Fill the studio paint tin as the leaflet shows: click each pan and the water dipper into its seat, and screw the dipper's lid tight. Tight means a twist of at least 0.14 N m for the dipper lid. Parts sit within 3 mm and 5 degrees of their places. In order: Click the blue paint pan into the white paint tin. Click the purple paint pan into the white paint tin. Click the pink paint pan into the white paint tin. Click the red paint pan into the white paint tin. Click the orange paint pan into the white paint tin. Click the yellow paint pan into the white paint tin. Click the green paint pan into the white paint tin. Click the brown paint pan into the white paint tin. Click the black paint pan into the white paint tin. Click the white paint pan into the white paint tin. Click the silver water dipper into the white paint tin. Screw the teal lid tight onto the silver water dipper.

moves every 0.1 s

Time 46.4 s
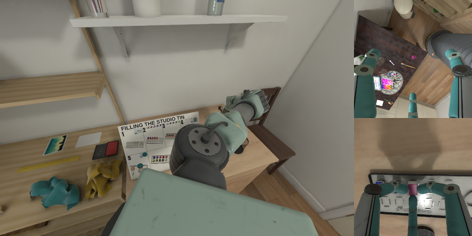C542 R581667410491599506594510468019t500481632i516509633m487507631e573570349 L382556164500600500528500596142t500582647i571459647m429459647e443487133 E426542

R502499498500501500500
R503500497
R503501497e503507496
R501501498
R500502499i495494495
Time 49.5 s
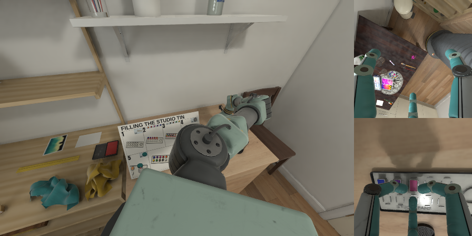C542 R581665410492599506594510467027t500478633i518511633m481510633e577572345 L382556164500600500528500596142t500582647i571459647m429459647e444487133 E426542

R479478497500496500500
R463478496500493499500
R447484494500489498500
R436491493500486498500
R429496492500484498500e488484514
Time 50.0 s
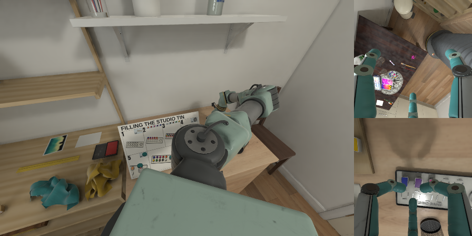C542 R566658408493600505597508477032t500476633i521512633m479512633e577562346 L382556164500600500527500596142t500582647i571459647m429459647e443487133 E426542

R428498491499484498500e483488518
R427498491499484498500e479491521
R427498491499484498500e475493523
R427498492499483498500e470495526
R427498492499483498500e466497528
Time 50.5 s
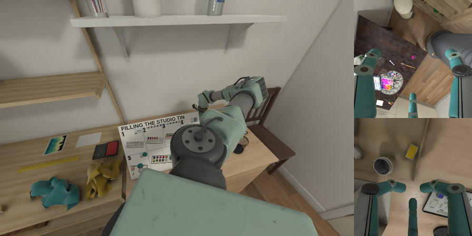C542 R536658405495600503600505500032t500476633i521512633m479512633e569559355 L382556164500600500527500596142t500582647i571459647m429459647e444487133 E426542

R427499492499483498500e462499528
R427499491499484498500e457501529
R427498491499484498500e455502527
R430500492499485498500e452502526
R434504492499485498500
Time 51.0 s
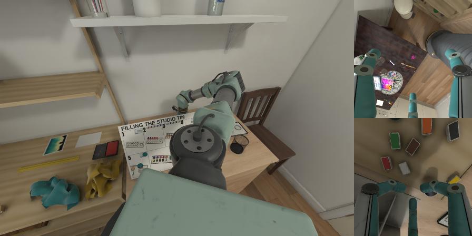C542 R506658403498600501597502523032t500476633i521512633m479512633e552559366 L382556164500600500528500596142t500582647i571459647m429459647e444487133 E426542

R445509493499488499500
R460513495500492499500
R476513496500496500500
R489510498
R496505498
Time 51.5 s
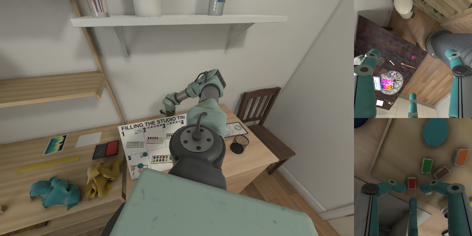C542 R490663401500600500594500534032t500476633i521512633m479512633e537560372 L382556164500600500528500596142t500582647i571459647m429459647e445487132 E426542

hold
R500499499
hold
hold
R499503499501499500500
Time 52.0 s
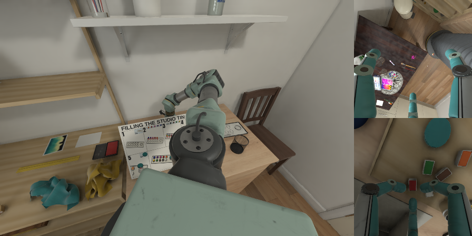C542 R489664401500600500594500534032t500476633i521512633m479512633e536560373 L382556164500600500527500596142t500582647i571459647m429459647e444487133 E426542

R498508500
R498512500
R499513500
R500509499500499500500
hold
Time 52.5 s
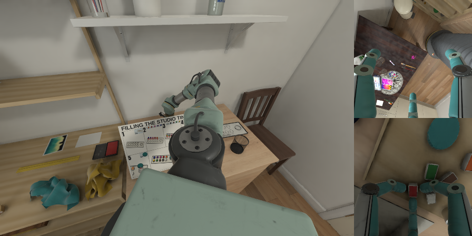C542 R489669401500600500594500535032t500476633i521512633m479512633e532561374 L382556164500600500527500596142t500582647i571459647m429459647e445487132 E426542

hold
hold
Rt500506500i496498500m504498500
Ri496497500m505498500
Rt500505500i496497500m505498500
Rt500504500i496497500m505497500
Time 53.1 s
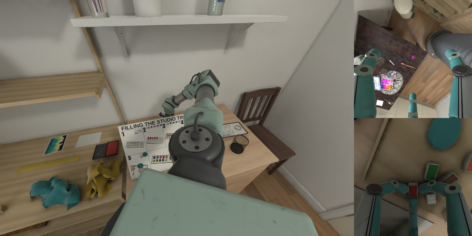C542 R489669401500600500593500536023t500481633i517510633m483510633e532561374 L382556164500600500527500596142t500582647i571459647m429459647e444487133 E426542

Ri495498500m504497500
Rt500500499i498499499m502499499
Rt500502497i494497496m505497496
Rt500505495i491494493m508495493
Rt500506496
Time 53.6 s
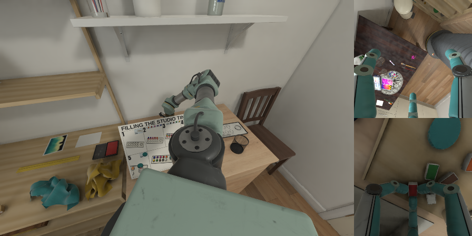C542 R489669401500600500593500536020t500481632i515509633m485508632e532561374 L382556164500600500527500596142t500582647i571459647m429459647e444487133 E426542

R500498499
R500497499m507496496
R500494499m506497497
R501490499i492493494
R501483499
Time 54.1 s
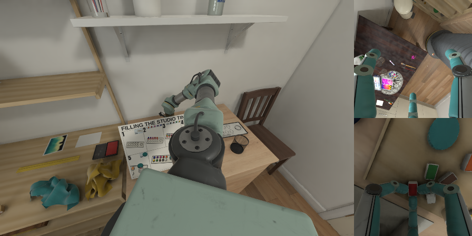C542 R489668401500600500593500536018t500481633i515510633m487508631e533561374 L382556164500600500527500596142t500582647i571459647m429459647e445487132 E426542

R501478499
R501481499
hold
Ri493492493m504498498
hold
